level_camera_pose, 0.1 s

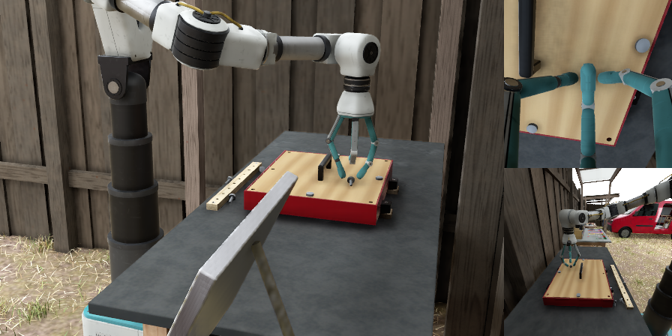R 237 438 1357, 0 100 0, 80 0 -59, 38, tips 0 -21 200, 19 11 199, 29 -17 160. Base. Camera 521, 0 30 96, 100 0 0
R559610589500600500580500441038t500500500i500500500m500500500 B500500500

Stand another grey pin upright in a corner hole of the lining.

R559607590498600496595500469039t500499500i500499500
